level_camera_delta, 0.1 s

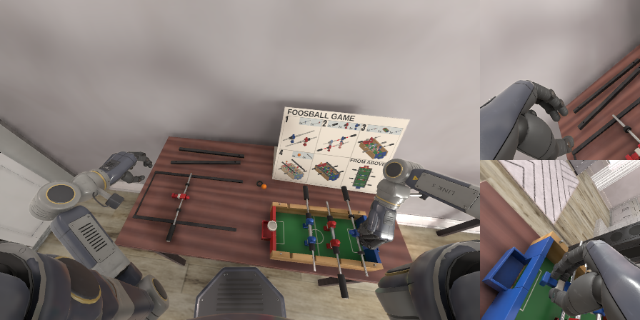R 400 618 162, -24 97 2, -11 0 -99, 10, tips 15 36 124, 25 59 125, 7 63 124, -10 40 59, -21 38 54. L -320 499 333, 11 92 37, -27 39 -88, 29, tips 14 -25 124, 24 -69 126, 7 -68 125, -10 -40 66, -22 -39 60. Base. Head 0 53. Camera 701, 0 80 60, 100 0 0

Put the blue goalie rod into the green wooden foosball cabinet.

R500500500501500499490t504532484i496482492m498485494r500500500l501500500 L500500500500500500501t500500500i500500500m500501500r500500500l500500500 B500500500
